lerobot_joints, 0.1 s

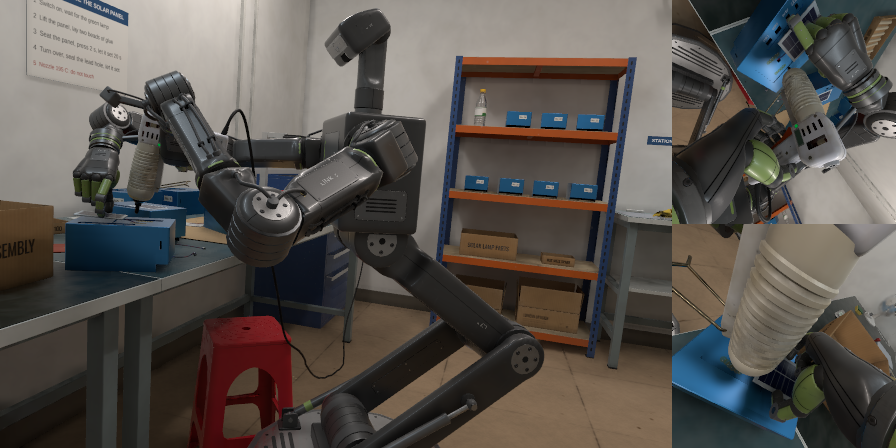R joints 84 12 -71 58 102 -77 -48, 562 22 822, 1 -1 -100, -3 100 -1, 35, tips 15 13 111, 15 81 112, 6 45 64, -10 42 58, -22 41 53. L joints 58 39 -33 111 112 -75 146, 416 26 987, -10 -98 19, -4 20 98, 42, tips 13 -21 124, 21 -79 126, 4 -77 125, -12 -75 121, -28 -86 110. Torso joints 231. Base. Camera 312 1110 965, -21 -97 -12, -98 20 7
{"right_j1.pos": 84.3, "right_j2.pos": 11.5, "right_j3.pos": -70.7, "right_j4.pos": 57.7, "right_j5.pos": 101.7, "right_j6.pos": -77.0, "right_j7.pos": -48.4, "right_grip.pos": 36, "right_thumb_x.pos": 15.4, "right_thumb_y.pos": 13.1, "right_thumb_z.pos": 111.4, "right_index_x.pos": 15.3, "right_index_y.pos": 80.9, "right_index_z.pos": 112.1, "right_middle_x.pos": 6.2, "right_middle_y.pos": 44.6, "right_middle_z.pos": 64.1, "right_ring_x.pos": -10.0, "right_ring_y.pos": 42.0, "right_ring_z.pos": 57.6, "right_little_x.pos": -21.5, "right_little_y.pos": 40.8, "right_little_z.pos": 52.5, "left_j1.pos": 58.2, "left_j2.pos": 39.0, "left_j3.pos": -33.2, "left_j4.pos": 110.8, "left_j5.pos": 111.7, "left_j6.pos": -75.2, "left_j7.pos": 145.5, "left_grip.pos": 44, "left_thumb_x.pos": 13.4, "left_thumb_y.pos": -21.1, "left_thumb_z.pos": 123.8, "left_index_x.pos": 20.8, "left_index_y.pos": -79.4, "left_index_z.pos": 125.7, "left_middle_x.pos": 3.8, "left_middle_y.pos": -76.7, "left_middle_z.pos": 125.2, "left_ring_x.pos": -12.1, "left_ring_y.pos": -74.5, "left_ring_z.pos": 121.4, "left_little_x.pos": -27.6, "left_little_y.pos": -85.7, "left_little_z.pos": 109.6, "t1.pos": 230.7, "forward.pos": 0.0, "left.pos": 0.0, "turn_left.pos": 0.0}

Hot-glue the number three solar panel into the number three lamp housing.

{"right_j1.pos": 84.3, "right_j2.pos": 11.6, "right_j3.pos": -70.7, "right_j4.pos": 57.8, "right_j5.pos": 101.7, "right_j6.pos": -77.0, "right_j7.pos": -48.4, "right_grip.pos": 20, "right_thumb_x.pos": 15.4, "right_thumb_y.pos": 17.6, "right_thumb_z.pos": 110.7, "right_index_x.pos": 15.8, "right_index_y.pos": 76.6, "right_index_z.pos": 111.7, "right_middle_x.pos": 6.3, "right_middle_y.pos": 44.6, "right_middle_z.pos": 64.0, "right_ring_x.pos": -10.1, "right_ring_y.pos": 42.2, "right_ring_z.pos": 57.4, "right_little_x.pos": -21.1, "right_little_y.pos": 40.8, "right_little_z.pos": 52.5, "left_j1.pos": 58.8, "left_j2.pos": 38.3, "left_j3.pos": -33.5, "left_j4.pos": 108.9, "left_j5.pos": 111.7, "left_j6.pos": -75.7, "left_j7.pos": 144.6, "left_grip.pos": 28, "left_thumb_x.pos": 18.8, "left_thumb_y.pos": -58.6, "left_thumb_z.pos": 108.9, "left_index_x.pos": 20.1, "left_index_y.pos": -51.9, "left_index_z.pos": 119.2, "left_middle_x.pos": 4.9, "left_middle_y.pos": -61.5, "left_middle_z.pos": 120.1, "left_ring_x.pos": -12.4, "left_ring_y.pos": -69.8, "left_ring_z.pos": 120.4, "left_little_x.pos": -27.6, "left_little_y.pos": -85.0, "left_little_z.pos": 109.6, "t1.pos": 230.8, "forward.pos": -0.2, "left.pos": -0.1, "turn_left.pos": 0.0}
